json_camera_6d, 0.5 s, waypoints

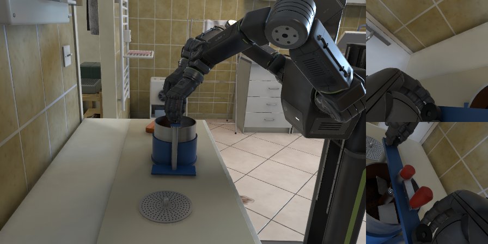R -23 -82 1089, -3 94 33, -75 20 -63, 20, tips 13 24 104, 18 58 105, 3 57 105, -11 53 102, -24 54 92. L -22 -17 902, -4 94 33, 75 -19 63, 20, tips 12 -24 104, 17 -56 105, 3 -57 105, -10 -50 103, -23 -52 92. Base. Camera 1275, 4 -95 -32
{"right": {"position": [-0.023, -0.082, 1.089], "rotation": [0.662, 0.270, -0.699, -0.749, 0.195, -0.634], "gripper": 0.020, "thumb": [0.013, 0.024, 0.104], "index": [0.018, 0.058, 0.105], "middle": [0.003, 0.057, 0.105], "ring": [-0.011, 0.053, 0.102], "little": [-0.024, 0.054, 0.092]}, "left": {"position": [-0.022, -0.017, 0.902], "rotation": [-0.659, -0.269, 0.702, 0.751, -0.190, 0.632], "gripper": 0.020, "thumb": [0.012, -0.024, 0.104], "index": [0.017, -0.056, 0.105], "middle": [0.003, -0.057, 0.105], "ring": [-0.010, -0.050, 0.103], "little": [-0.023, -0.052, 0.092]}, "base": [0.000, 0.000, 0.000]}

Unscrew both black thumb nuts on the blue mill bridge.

{"right": {"position": [-0.025, -0.087, 1.088], "rotation": [0.779, 0.232, -0.582, -0.625, 0.223, -0.748], "gripper": 0.006, "thumb": [0.014, 0.041, 0.099], "index": [0.017, 0.046, 0.102], "middle": [0.003, 0.052, 0.104], "ring": [-0.011, 0.052, 0.102], "little": [-0.024, 0.053, 0.092]}, "left": {"position": [-0.022, -0.022, 0.900], "rotation": [-0.781, -0.234, 0.579, 0.623, -0.227, 0.748], "gripper": 0.005, "thumb": [0.015, -0.040, 0.099], "index": [0.017, -0.043, 0.101], "middle": [0.003, -0.051, 0.103], "ring": [-0.011, -0.050, 0.103], "little": [-0.023, -0.052, 0.092]}, "base": [0.000, 0.000, -0.001]}
